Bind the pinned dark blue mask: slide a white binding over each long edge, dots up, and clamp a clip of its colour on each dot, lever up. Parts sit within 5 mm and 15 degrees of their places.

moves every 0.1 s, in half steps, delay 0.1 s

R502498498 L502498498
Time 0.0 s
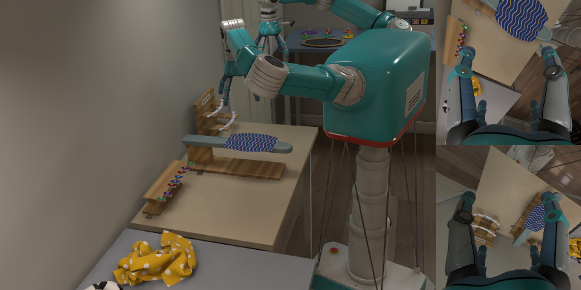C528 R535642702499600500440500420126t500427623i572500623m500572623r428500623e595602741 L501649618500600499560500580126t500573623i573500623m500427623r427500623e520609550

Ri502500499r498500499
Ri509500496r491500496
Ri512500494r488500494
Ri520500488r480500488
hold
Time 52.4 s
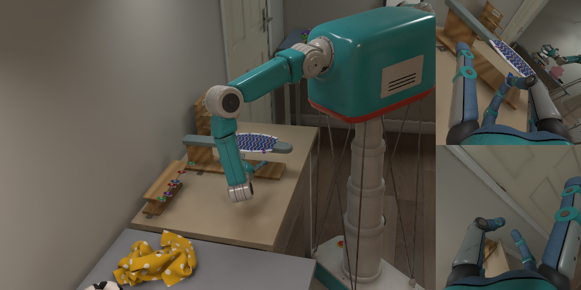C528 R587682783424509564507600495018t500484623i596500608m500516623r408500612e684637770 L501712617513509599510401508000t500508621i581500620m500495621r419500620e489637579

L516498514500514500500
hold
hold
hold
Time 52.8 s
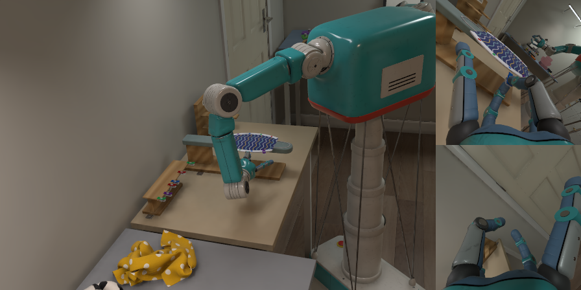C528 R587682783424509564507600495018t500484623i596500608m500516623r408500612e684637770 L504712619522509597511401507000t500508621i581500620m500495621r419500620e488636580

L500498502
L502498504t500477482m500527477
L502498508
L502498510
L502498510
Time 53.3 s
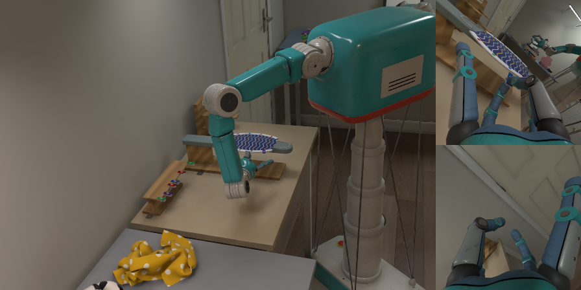C528 R587682783424509564507600495018t500484623i596500608m500516623r408500612e684637770 L505712621522509597511401507000t500508621i581500620m500495621r419500620e488636580

L504498508
L504498508
L502498510
L502498510500498498500
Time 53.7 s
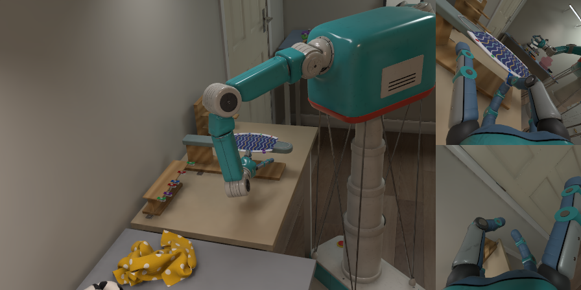C528 R587682783424509564507600495018t500484623i596500608m500516623r408500612e684637770 L505712623522509597511401507000t500508621i581500620m500495621r419500620e488636581

L504498510
L504498510e496504508
L502498510
L502498510
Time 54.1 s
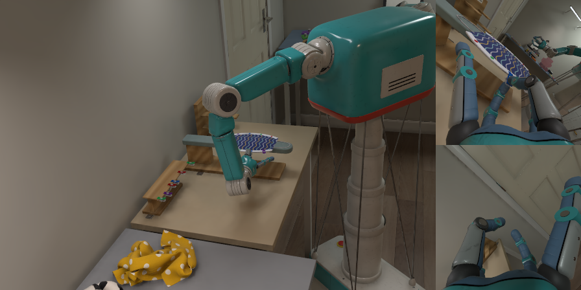C528 R587682783424509564507600495018t500484623i596500608m500516623r408500612e684637770 L506713625522509597510401507000t500508621i581500620m500495621r419500620e487636582

L504498508
L504498508
L502496508
L502496506
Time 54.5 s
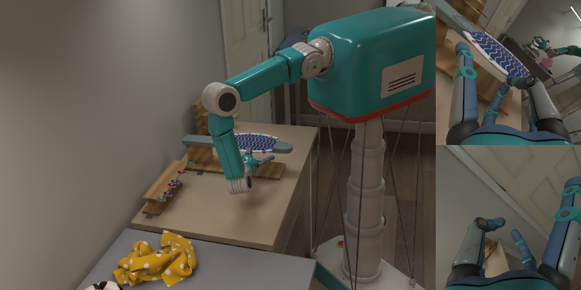C528 R587682783424509564507600495018t500484623i596500608m500516623r408500612e684637770 L506712628522509597510401507000t500508621i581500620m500495621r419500620e487636582

Lm500527478
L500498500t500487492i502500499m500515491r498500499
L500498500t500501500i501500500m500501500r499500500
Lt500502500m500499500
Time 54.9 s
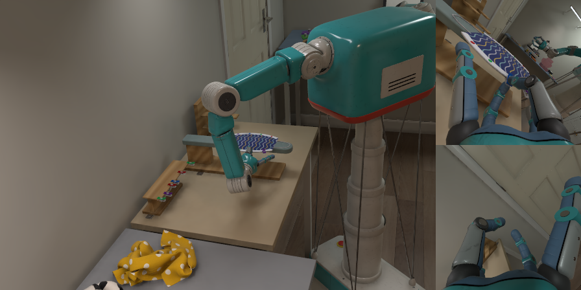C528 R587682783424509564507600495018t500484623i596500608m500516623r408500612e684637770 L506712628522509597510401507003t500509622i581500620m500493622r419500620e487636582

Lt500502500m500499499
Lt500502499m500499498
Lt500507500i504500497m500492499r496500497
Lt500510501i509500494m500489500r491500494
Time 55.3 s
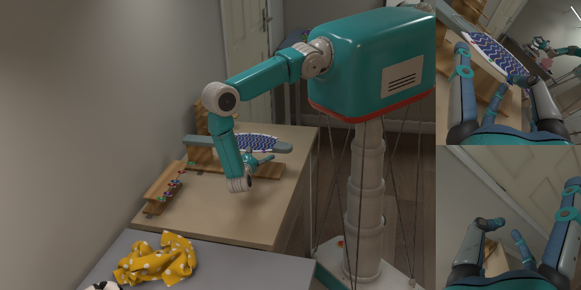C528 R587682783424509564507600495018t500484623i596500608m500516623r408500612e684637770 L506712628522509597510401507009t500512622i581500620m500490622r419500620e487636582

Lt500507501m500489501r489500492
Li509500493m500494502
L500498498m500498501r495500496
L500498492
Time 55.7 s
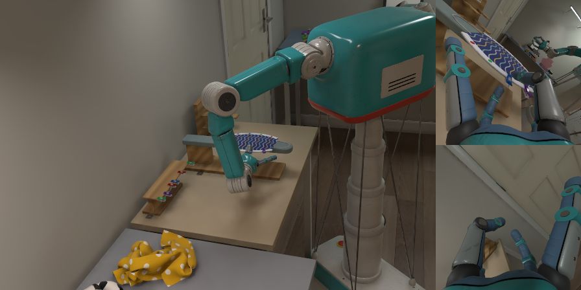C528 R587682783424509564507600495018t500484623i596500608m500516623r408500612e684637770 L506712628522509597510401507027t500520623i590500614m500479623r410500614e487636582

L498498484i504500497
L495498476i504500497r497500497
L491498468500498500500i506500494m500501500r496500496
L487498458500492502500t500493497i504500497m500511495r497500497
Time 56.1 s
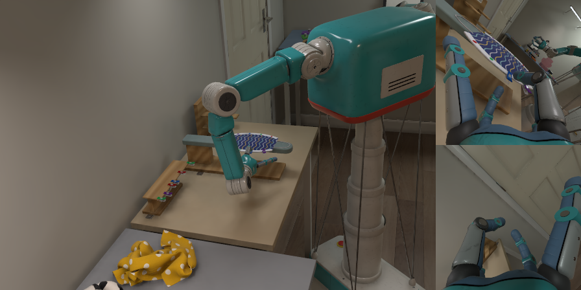C528 R587682783424509564507600495018t500484623i596500608m500516623r408500612e684637770 L505712623521509597510401507027t500520623i593500612m500480623r408500612e487636581

L481498448500482502500t500497500i504500497m500503500r496500496
L473500439498468500500t500495498i502500498m500508497r496500497
L463502441498456500500t500488494i499500501m500518490r499500499
L455502451498448502500t500500501i501500499m500501500r496500497
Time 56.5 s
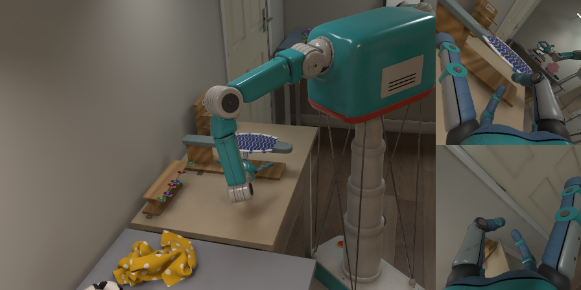C528 R587682783424509564507600495018t500484623i596500608m500516623r408500612e684637770 L498713611499510599509401510010t500513620i594500611m500489619r406500611e490638577

L449502469496442502500t500494497i501500499m500509495r499500499
L446502489496440502500t500507505i503500497m500489507r497500497
L444504505496438502500t500499500i502500498m500501501r501500500
L444506515496438500500t500505503i503500497m500491505r498500499e496502508
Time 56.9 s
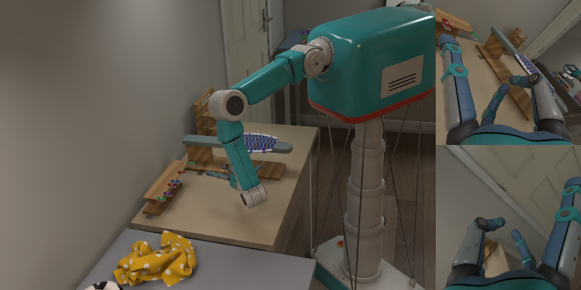C528 R587682783424509564507600495018t500484623i596500608m500516623r408500612e684637770 L487714607461512591505401515008t500512621i593500611m500491620r405500610e492638574

L443506527496442500500
L443508541496444502500
L445508555496448502500
L446508569496452500500
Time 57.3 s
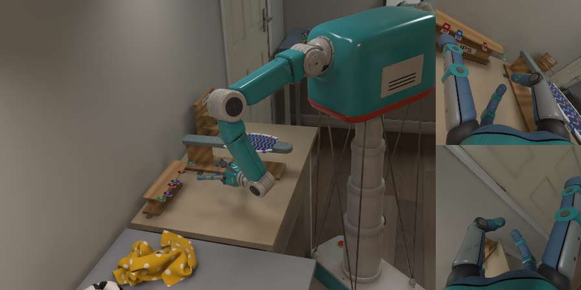C528 R587682783424509564507600495018t500484623i596500608m500516623r408500612e684637770 L472716615423514562497402519017t500515623i593500611m500485623r404500608e490640578

L450508573496458500500
L456508567496464500500
L467504551498472500500
L479502532500480500500e491520528
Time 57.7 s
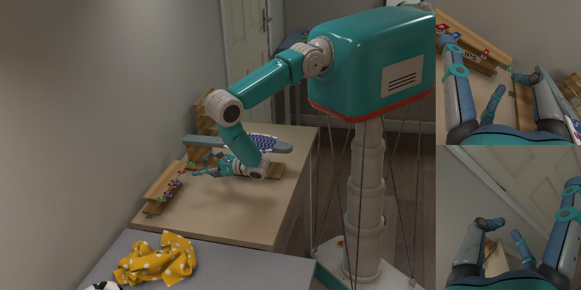C528 R587682783424509564507600495018t500484623i596500608m500516623r408500612e684637770 L463718628410516541492402520017t500516623i593500611m500485623r404500608e488646584

L488500516500488500500e494512520
hold
L500498500
hold
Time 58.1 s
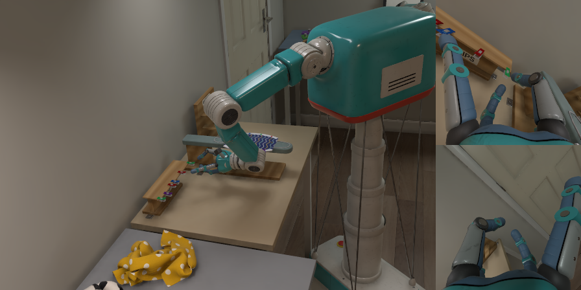C528 R587682783424509564507600495018t500484623i596500608m500516623r408500612e684637770 L461719632407516534491402520017t500516623i593500611m500485623r404500608e487647587

hold
L492502502
L482508504
L476510505500500502500
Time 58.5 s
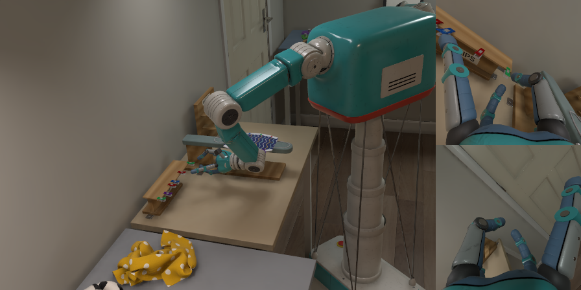C528 R587682783424509564507600495018t500484623i596500608m500516623r408500612e684637770 L459720632407516534491402520017t500516623i593500611m500485623r404500608e487648587

L474508507
L480504508
L488500504t500497500m500503500
L492498502t500496500m500504500
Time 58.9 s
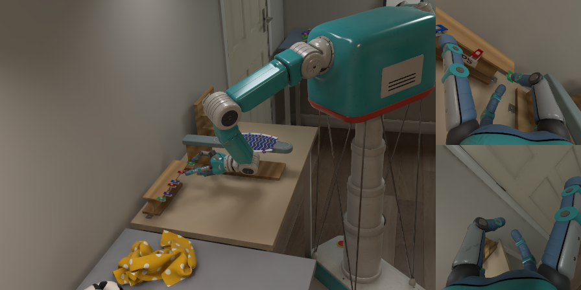C528 R587682783424509564507600495018t500484623i596500608m500516623r408500612e684637770 L455721633407515534491402520017t500515623i593500611m500485623r404500608e487648588

Lt500496500m500504500
Lt500496500m500505500
Lm500505500
Lt500501500m500505500
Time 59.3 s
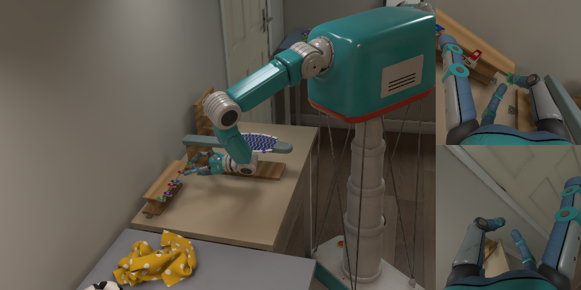C528 R587682783424509564507600495018t500484623i596500608m500516623r408500612e684637770 L454721634407515534491402520009t500511623i593500611m500489623r404500608e487648588

Lt500499499m500502499
Lt500489494i502500498m500514491r503500502
Lt500479487i499500501m500526480r505500504
Lt500474481i497500503m500532471r505500504
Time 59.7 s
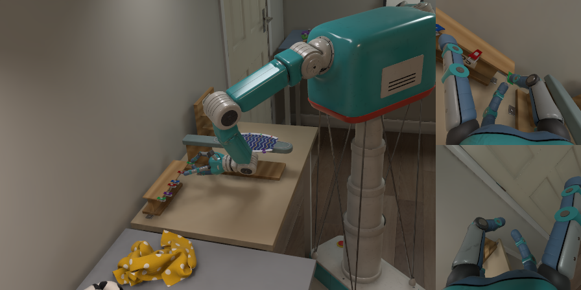C528 R587682783424509564507600495018t500484623i596500608m500516623r408500612e684637770 L454721634407515534491402520005t500510623i593500612m500492622r405500609e487648588

L506498498t500476482i495500504m500531472r505500504
L510498496t500478483i495500504m500528475r505500504
L518498492i495500503m500528476r505500504
L526498489500502500500r506500504
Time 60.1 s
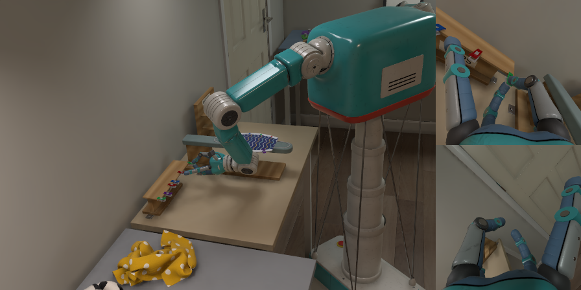C528 R587682783424509564507600495018t500484623i596500608m500516623r408500612e684637770 L455721633407515534491402520000t500508621i588500615m500494620r411500614e487649588

L532496485500506500500i498500501r506500504
L535494479500512500500i495500503r506500503
L535490471500522500500i494500503m500528477r506500503
L533488465502534498500r506500503
